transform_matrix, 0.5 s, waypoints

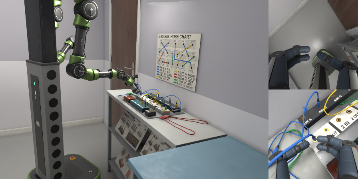R 500 -328 913, 45 -51 -73, -82 -56 -12, 17, tips 0 -18 130, 12 17 131, -12 16 131. L 359 341 1059, 11 31 -94, 48 -85 -23, 16, tips 0 17 130, 12 -16 131, -12 -16 131. Base. Camera -721 -1387 1334, 72 65 -24, 68 -73 3
right matrix: 0.342 -0.823 0.454 0.500 -0.654 -0.555 -0.514 -0.328 0.675 -0.121 -0.728 0.913; gripper: 0.017; thumb: 0.000 -0.018 0.130; index: 0.012 0.017 0.131; middle: -0.012 0.016 0.131
left matrix: 0.871 0.480 0.109 0.359 0.428 -0.848 0.313 0.341 0.242 -0.226 -0.944 1.059; gripper: 0.016; thumb: 0.000 0.017 0.130; index: 0.012 -0.016 0.131; middle: -0.012 -0.016 0.131
base: 0.000 0.000 0.000

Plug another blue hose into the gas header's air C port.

right matrix: 0.342 -0.823 0.455 0.437 -0.654 -0.555 -0.514 -0.305 0.675 -0.121 -0.727 0.973; thumb: 0.000 -0.018 0.129; index: 0.012 0.016 0.131
left matrix: 0.869 0.481 0.117 0.359 0.430 -0.850 0.304 0.341 0.245 -0.214 -0.946 1.059; gripper: 0.015
